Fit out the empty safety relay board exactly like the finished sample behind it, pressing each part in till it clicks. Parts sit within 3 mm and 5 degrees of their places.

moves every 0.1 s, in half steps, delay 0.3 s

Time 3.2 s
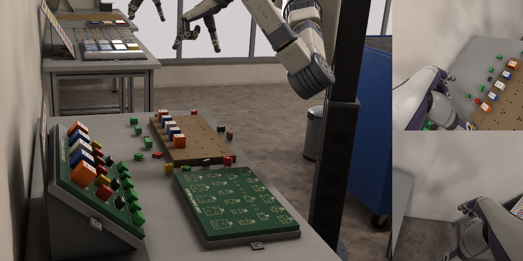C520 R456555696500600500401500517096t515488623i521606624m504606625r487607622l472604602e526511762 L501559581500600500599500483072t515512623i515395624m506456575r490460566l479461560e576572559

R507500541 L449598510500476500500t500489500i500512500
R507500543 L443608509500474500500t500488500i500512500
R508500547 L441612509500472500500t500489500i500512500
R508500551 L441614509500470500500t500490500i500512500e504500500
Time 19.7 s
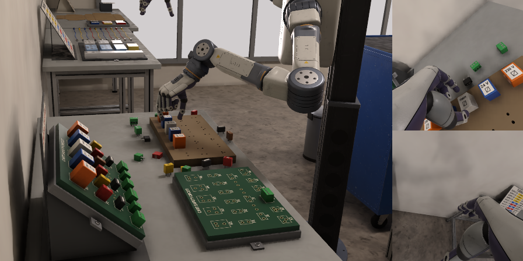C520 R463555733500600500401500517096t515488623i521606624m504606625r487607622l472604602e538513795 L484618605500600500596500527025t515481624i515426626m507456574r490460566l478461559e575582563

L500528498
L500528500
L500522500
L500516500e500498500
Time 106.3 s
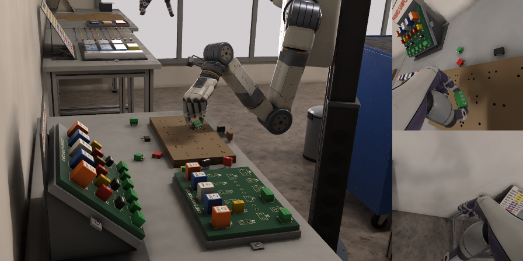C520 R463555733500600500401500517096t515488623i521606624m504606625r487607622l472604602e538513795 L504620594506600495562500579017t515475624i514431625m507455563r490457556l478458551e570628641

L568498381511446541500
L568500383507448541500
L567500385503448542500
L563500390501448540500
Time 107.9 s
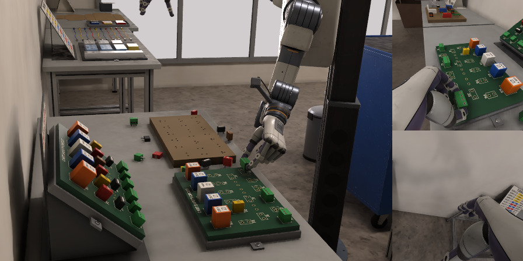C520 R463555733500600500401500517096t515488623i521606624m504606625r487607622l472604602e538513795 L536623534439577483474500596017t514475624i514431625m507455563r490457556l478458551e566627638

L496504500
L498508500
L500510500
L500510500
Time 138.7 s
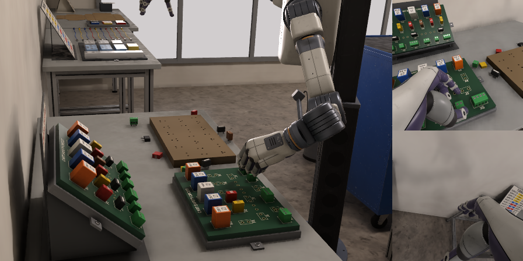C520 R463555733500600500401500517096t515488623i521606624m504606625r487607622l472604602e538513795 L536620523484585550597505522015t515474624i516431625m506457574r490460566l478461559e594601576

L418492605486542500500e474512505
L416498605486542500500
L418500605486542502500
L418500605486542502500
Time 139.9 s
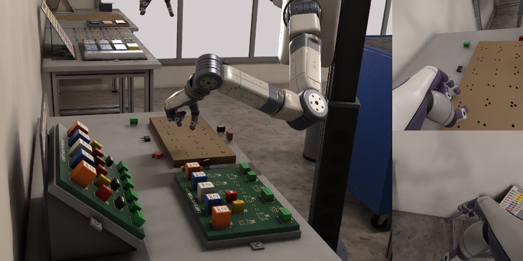C520 R463555733500600500401500517096t515488623i521606624m504606625r487607622l472604602e538513795 L493614580514596523583502445015t515474624i516431625m506456574r490460566l479461560e579599574

L420498604489542511500
L420498604492542513500
L420500606492542513500
L422502602492540513500
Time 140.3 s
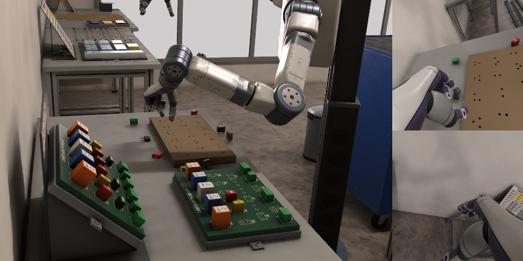C520 R463555733500600500401500517096t515488623i521606624m504606625r487607622l472604602e538513795 L479614599513598512565501424015t515474624i516431625m506456574r490460566l479461560e563596575

L425506600494540513500
L432514591495536513500
L441524580495532513500
L455536562497524510500
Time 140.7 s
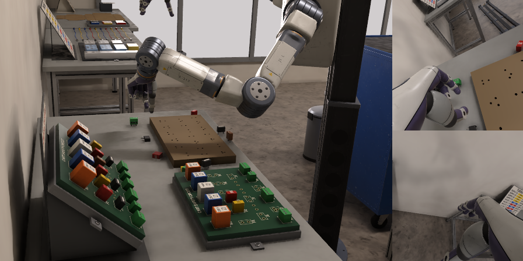C520 R463555733500600500401500517096t515488623i521606624m504606625r487607622l472604602e538513795 L463615619508600503542500409015t515474624i516431625m506456574r490460566l479461560e544595583

L469542542499516508500
L483542522500510504500
L493534509
L498522502
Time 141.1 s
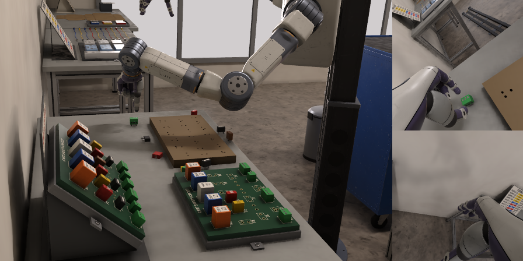C520 R463555733500600500401500517096t515488623i521606624m504606625r487607622l472604602e538513795 L453620633502600500523499403015t515474624i516431625m506456574r490460566l479461560e531594595

hold
hold
hold
L500508500
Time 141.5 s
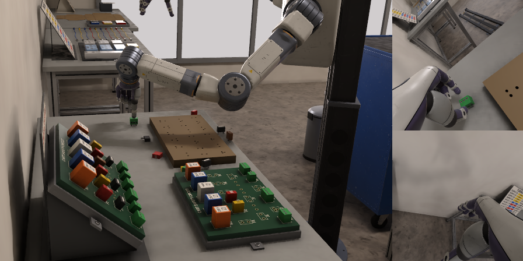C520 R463555733500600500401500517096t515488623i521606624m504606625r487607622l472604602e538513795 L451626635500600500520500402015t515474624i516431625m506456574r490460566l479461560e530595598

L500516500498500500500
L502522500
L502522500
L500518500
L500512500
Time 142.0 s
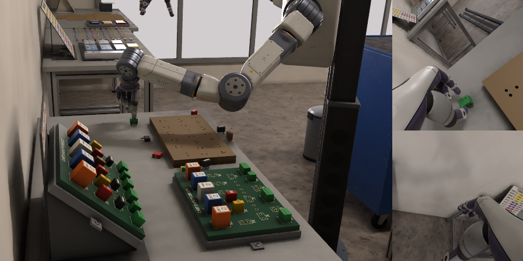C520 R463555733500600500401500517096t515488623i521606624m504606625r487607622l472604602e538513795 L451627635500600500520499402015t515474624i516431625m506456574r490460566l479461560e530596599

hold
hold
L500500500
hold
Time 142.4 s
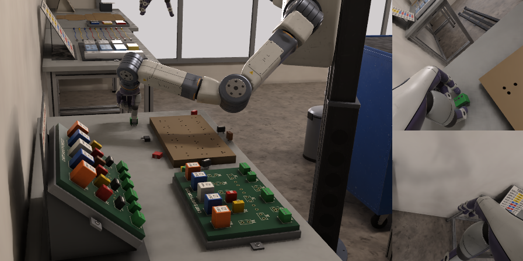C520 R463555733500600500401500517096t515488623i521606624m504606625r487607622l472604602e538513795 L451631635500600499520499402015t515474624i516431625m506456574r490460566l479461560e531597599

hold
Lt500496500i500503500
hold
Lt500496500i500503500
Lt500496500i500503500
Li500503500
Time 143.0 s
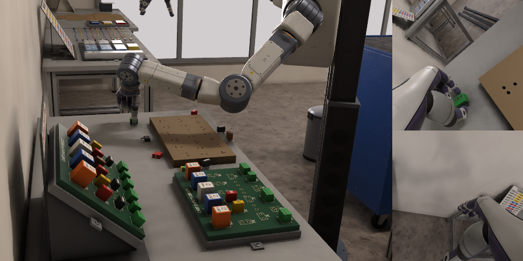C520 R463555733500600500401500517096t515488623i521606624m504606625r487607622l472604602e538513795 L451631635500600499520499402013t515472624i516433625m506456574r490460566l479461560e531597599

Lt500497500i500504500
Lt500497500i500504500
Lt500501500i500502500
Lt500496499i500504499r500500499
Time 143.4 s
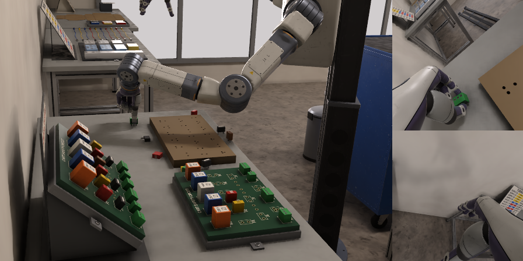C520 R463555733500600500401500517096t515488623i521606624m504606625r487607622l472604602e538513795 L451631635500600499520499402007t515468624i516436625m506456574r490460566l479461560e531597599

Lt501490497i501509497m500500497r500500497l500500498
Lt501485495i502512495l501500497
Li502512496m500500497r500500497
L500496500i502512496m500500497r500500497l501499497
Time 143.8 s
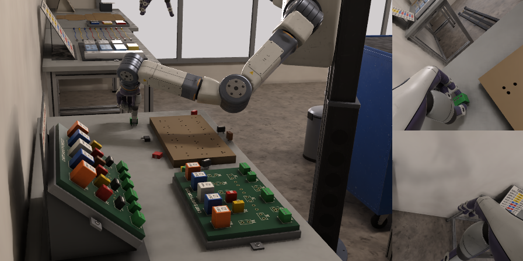C520 R463555733500600500401500517096t515488623i521606624m504606625r487607622l472604602e538513795 L451631635500600499520499402006t515468624i516438625m506456574r490460566l479461559e531597599

L500488500t501487496m500500497r500500497
L500474498i502513496m500500497r500500497l500500498
L503460496500498502500m500500497r500500497l500500498
L514446482500494500500
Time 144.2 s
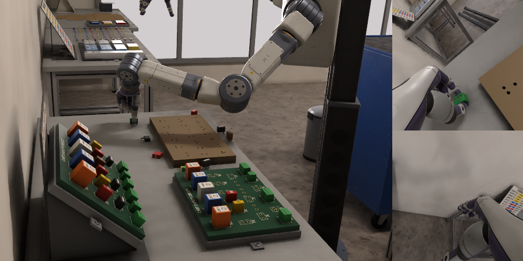C520 R463555733500600500401500517096t515488623i521606624m504606625r487607622l472604602e538513795 L451631635500600499520499402004t515466624i516438625m506456570r490460562l479460556e531597599

L528436462502486500500m500500497r500499497l500499498
L544438434502476500500e548498446
L562452414500466500500m500500497l500499498e574504433
L573472401500462500500m500499498r499499499
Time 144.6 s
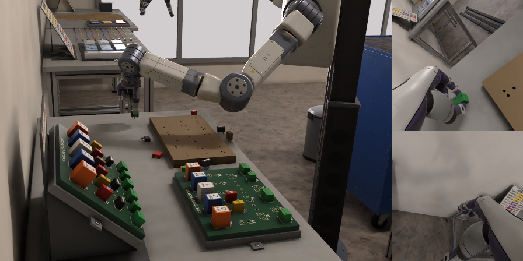C520 R463555733500600500401500517096t515488623i521606624m504606625r487607622l472604602e538513795 L453622633500600499522499402004t515466624i516438625m506456566r490460559l479460553e531595597

L576486396500460500500
L576496396500460498500
L574498396500460498500r500498499l500499500e607504453
L576500394500460498500
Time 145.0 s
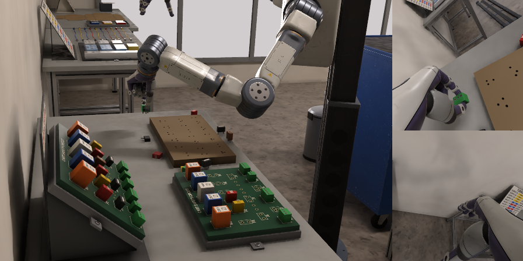C520 R463555733500600500401500517096t515488623i521606624m504606625r487607622l472604602e538513795 L465614616499600499543500410004t515466624i516438625m506455563r490458556l478459551e544596584

L576500394500460500500
L576500394500462500500
L576500394500460498500
L576500396500460498500
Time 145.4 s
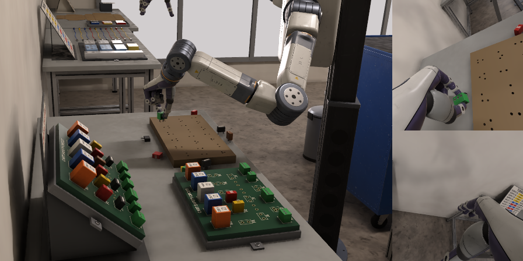C520 R463555733500600500401500517096t515488623i521606624m504606625r487607622l472604602e538513795 L479614596500600500566500425004t515466624i516438625m506455563r490457556l478458551e565596574

L578500394500460498500
L578500394500460500500
L576500394500460498500
L576502394500460498500
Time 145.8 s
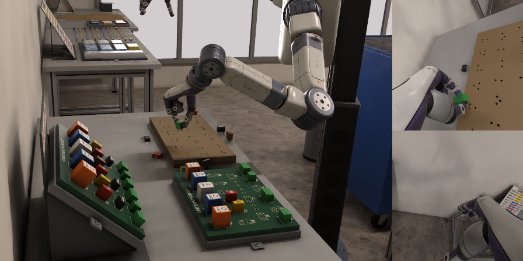C520 R463555733500600500401500517096t515488623i521606624m504606625r487607622l472604602e538513795 L494613576499600500583501445004t515466624i516438625m506455563r490457556l478458551e583599573

L576502394500460498500
L578502394500460500500
L576500396500460500500
L576500396500460498500
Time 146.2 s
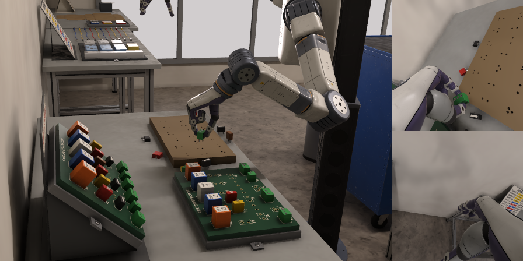C520 R463555733500600500401500517096t515488623i521606624m504606625r487607622l472604602e538513795 L509613556499600500595501469004t515466624i516438625m506455563r490457556l478458551e595601576

L576500396500460498500
L574502396500460498500
L574502398500460500500t502487496i501513496
L566504409500464500500
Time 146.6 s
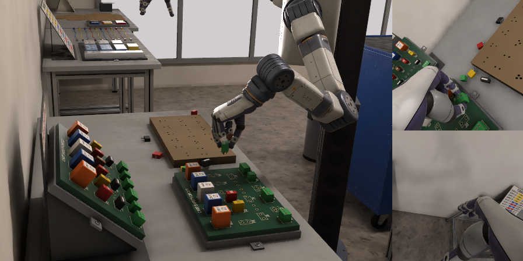C520 R463555733500600500401500517096t515488623i521606624m504606625r487607622l472604602e538513795 L523612535499600500600501495004t515466624i516438625m506455563r490457556l478458551e602601578

L555512425498470500500
L536526449498480498500
L517542474
L503548494
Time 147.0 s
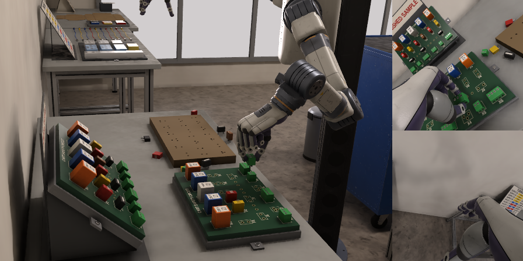C520 R463555733500600500401500517096t515488623i521606624m504606625r487607622l472604602e538513795 L537613517499600501598501520004t515466624i515438625m506455563r490457556l478458551e605599577

L498540500
L500526502
hold
hold
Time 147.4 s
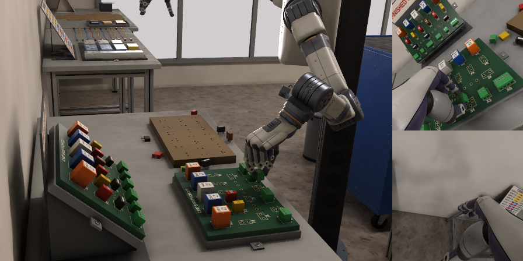C520 R463555733500600500401500517096t515488623i521606624m504606625r487607622l472604602e538513795 L541620512500600500596500527004t515466624i515438625m506455563r490457556l478458551e606600578

hold
L500502502498500502500
L500504502498500504500
L502506502
L502508500
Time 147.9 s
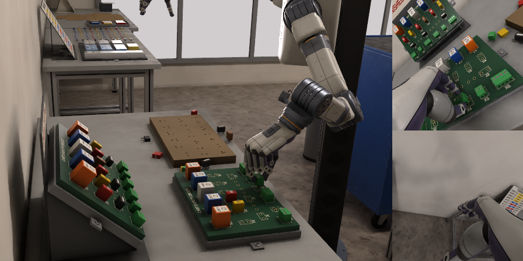C520 R463555733500600500401500517096t515488623i521606624m504606625r487607622l472604602e538513795 L541622512500600500596500527004t515466624i515438625m506455563r490457556l478458551e606601580

L500510500
L500510500
hold
L500502500
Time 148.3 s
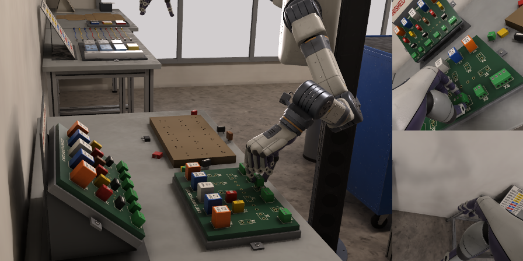C520 R463555733500600500401500517096t515488623i521606624m504606625r487607622l472604602e538513795 L541623512498600499596502526004t515466624i515438625m506455563r490457556l478458551e607602581

hold
hold
L500506500
L500514500
L500518500
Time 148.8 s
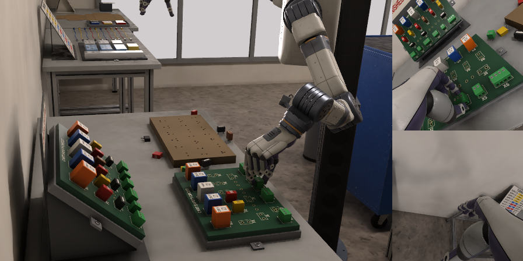C520 R463555733500600500401500517096t515488623i521606624m504606625r487607622l472604602e538513795 L541625512498600499596502527004t515466624i515438625m506455563r490457556l478458551e607603581

L500516500
hold
hold
hold
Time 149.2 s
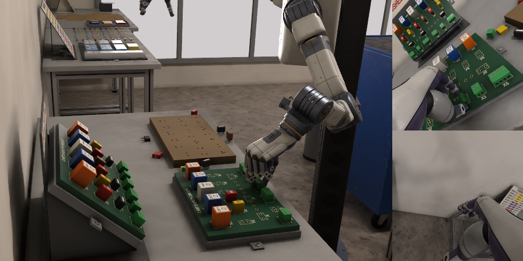C520 R463555733500600500401500517096t515488623i521606624m504606625r487607622l472604602e538513795 L541626512497600499596503526004t515466624i515438625m506455563r490457556l478458551e607603582

L500504500t502488497i502511497
L500496500t502489497
L500494500t501490497i501510497
Li501510497
Lt501490497
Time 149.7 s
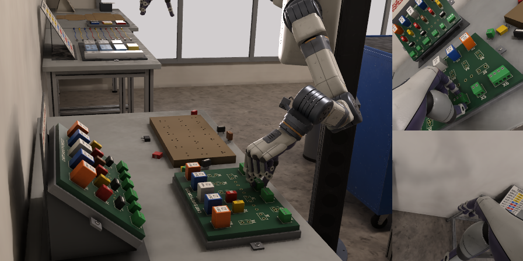C520 R463555733500600500401500517096t515488623i521606624m504606625r487607622l472604602e538513795 L541626512498600499596503526004t515466624i515438625m506455563r490457556l478458551e607603582

hold
Lt501491497i502509497
Lt501495499i501505499
L500498500t500499500i499500500
Lt500502500i499498500
Lt500504500i500496500
hold
L500502500t500503500i500499500m500500501r500501501l500500501
Lt500502500m500502504r500502504l501502503
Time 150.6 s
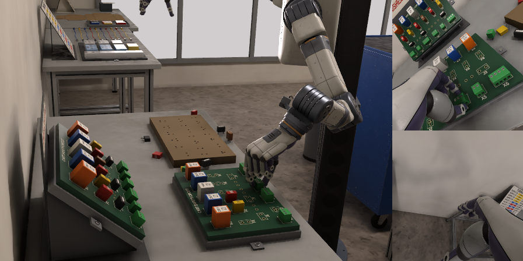C520 R463555733500600500401500517096t515488623i521606624m504606625r487607622l472604602e538513795 L541626512498600499596502526007t515468624i515437625m506455563r490457556l478458551e607603581

Lm500501507r500501503l501503504
L500500500i500499500m500501504r500502506l500501504
L500498500t500501500m500500502r500501504l500501502
L500486502m500500502r500500504l500500502
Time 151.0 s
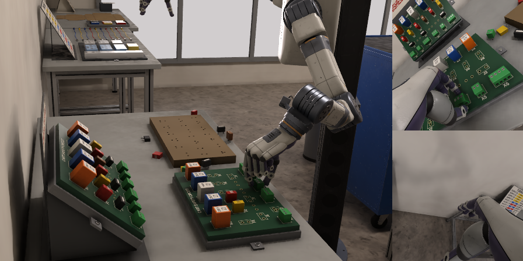C520 R463555733500600500401500517096t515488623i521606624m504606625r487607622l472604602e538513795 L541625512498600499596502526012t515471624i515434625m506455563r490457556l478458551e607603581

L499468506500502500500r500500502
L495456525502510500500i500501500m500500502r500500502l501500502
L491454558504522502500m500500502r500500502
L487466590508536501500m500500502r500500502l500500502
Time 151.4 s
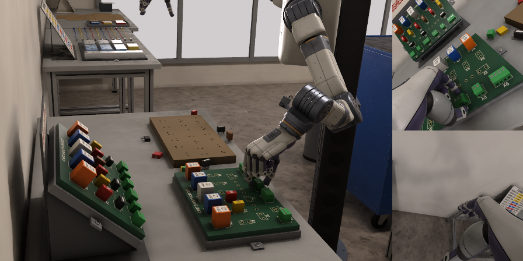C520 R463555733500600500401500517096t515488623i521606624m504606625r487607622l472604602e538513795 L541625512498600499596502527012t515472624i515433625m507457569r490459563l478461556e607603581

L483480611510544501500m500500502l500500502e506514515
L480490621514548498500m500500502
L479498625514550498500m500500502
L479500625514550498500m500499502e515502508
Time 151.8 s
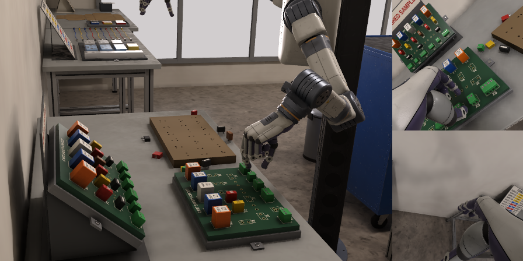C520 R463555733500600500401500517096t515488623i521606624m504606625r487607622l472604602e538513795 L539617522497600501599502514012t515473624i515434625m507457571r490459565l479461558e608602581

L477502628514552496500e520492502
L479500627514552496500e525478489
L477500630513552494500e518474484
L479502627513550494500e502482484
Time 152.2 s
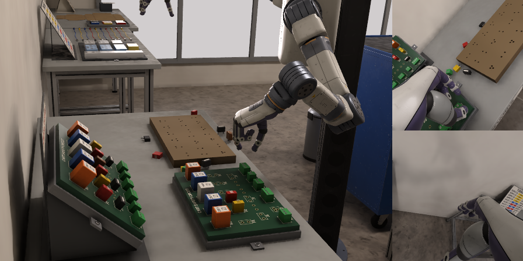C520 R463555733500600500401500517096t515488623i521606624m504606625r487607622l472604602e538513795 L535615546500600509598502482012t515473624i515434625m507457574r490459566l478461560e610604584

L477502628511550493500e486488482
L475502628511550493500e484476470
L475500628509550493500e473472463
L477500628509548491500e457478463
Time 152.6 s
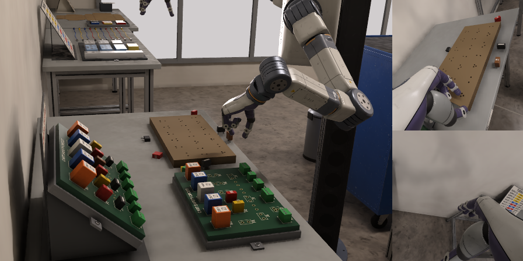C520 R463555733500600500401500517096t515488623i521606624m504606625r487607622l472604602e538513795 L532615570508598515587500450012t515473624i515434625m507456575r490459566l478461560e613600582

L479502625509548491500
L478504618509546491500
L479504605507540491500
L483506589505532493500
